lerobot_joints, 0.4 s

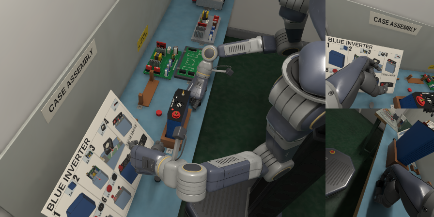R joints -73 -26 57 84 63 -62 -86, 310 -166 -5, 0 0 -100, 16 99 0, 10, tips 17 29 106, 18 65 107, 6 43 70, -10 40 62, -20 39 56. L joints 43 -4 -1 115 55 -86 0, 406 234 251, 20 -74 -65, -96 -27 0, 32, tips 15 -14 124, 15 -79 126, 6 -44 74, -10 -40 66, -22 -39 60. Torso joints 688. Base. Camera 253 622 950, 16 -59 -79, -96 -29 2
{"right_j1.pos": -72.7, "right_j2.pos": -26.4, "right_j3.pos": 56.9, "right_j4.pos": 84.2, "right_j5.pos": 62.9, "right_j6.pos": -62.4, "right_j7.pos": -86.4, "right_grip.pos": 10, "right_thumb_x.pos": 17.0, "right_thumb_y.pos": 29.2, "right_thumb_z.pos": 105.6, "right_index_x.pos": 17.7, "right_index_y.pos": 64.6, "right_index_z.pos": 106.6, "right_middle_x.pos": 6.5, "right_middle_y.pos": 43.3, "right_middle_z.pos": 70.4, "right_ring_x.pos": -9.5, "right_ring_y.pos": 39.9, "right_ring_z.pos": 62.4, "right_little_x.pos": -20.5, "right_little_y.pos": 39.1, "right_little_z.pos": 56.4, "left_j1.pos": 43.2, "left_j2.pos": -4.4, "left_j3.pos": -1.0, "left_j4.pos": 114.9, "left_j5.pos": 54.7, "left_j6.pos": -86.5, "left_j7.pos": -0.2, "left_grip.pos": 33, "left_thumb_x.pos": 15.1, "left_thumb_y.pos": -14.1, "left_thumb_z.pos": 124.4, "left_index_x.pos": 15.0, "left_index_y.pos": -78.9, "left_index_z.pos": 125.7, "left_middle_x.pos": 6.4, "left_middle_y.pos": -43.6, "left_middle_z.pos": 74.1, "left_ring_x.pos": -10.0, "left_ring_y.pos": -40.0, "left_ring_z.pos": 66.1, "left_little_x.pos": -21.5, "left_little_y.pos": -38.9, "left_little_z.pos": 59.6, "t1.pos": 687.7, "forward.pos": 0.0, "left.pos": 0.0, "turn_left.pos": 0.0}

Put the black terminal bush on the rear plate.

{"right_j1.pos": -72.6, "right_j2.pos": -26.4, "right_j3.pos": 56.9, "right_j4.pos": 84.2, "right_j5.pos": 62.9, "right_j6.pos": -62.4, "right_j7.pos": -86.5, "right_grip.pos": 0, "right_thumb_x.pos": 17.9, "right_thumb_y.pos": 33.0, "right_thumb_z.pos": 104.7, "right_index_x.pos": 18.7, "right_index_y.pos": 60.7, "right_index_z.pos": 105.6, "right_middle_x.pos": 6.5, "right_middle_y.pos": 43.3, "right_middle_z.pos": 66.2, "right_ring_x.pos": -9.5, "right_ring_y.pos": 39.9, "right_ring_z.pos": 58.2, "right_little_x.pos": -20.5, "right_little_y.pos": 39.6, "right_little_z.pos": 53.3, "left_j1.pos": 43.2, "left_j2.pos": -4.4, "left_j3.pos": -1.0, "left_j4.pos": 114.9, "left_j5.pos": 54.7, "left_j6.pos": -86.5, "left_j7.pos": -0.2, "left_grip.pos": 34, "left_thumb_x.pos": 15.3, "left_thumb_y.pos": -13.9, "left_thumb_z.pos": 124.4, "left_index_x.pos": 15.0, "left_index_y.pos": -78.9, "left_index_z.pos": 125.7, "left_middle_x.pos": 6.2, "left_middle_y.pos": -42.8, "left_middle_z.pos": 73.4, "left_ring_x.pos": -10.3, "left_ring_y.pos": -40.3, "left_ring_z.pos": 66.1, "left_little_x.pos": -21.5, "left_little_y.pos": -39.1, "left_little_z.pos": 59.3, "t1.pos": 687.6, "forward.pos": 0.1, "left.pos": -0.1, "turn_left.pos": 0.0}
